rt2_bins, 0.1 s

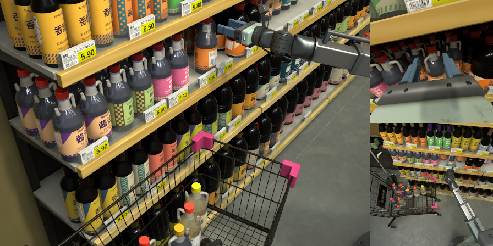R 329 866 1139, 71 70 -2, 70 -71 0, 56. Camera -976 1124 1708, 80 -7 -60, -8 -100 0

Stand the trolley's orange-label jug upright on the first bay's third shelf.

0 119 119 129 127 130 128 104
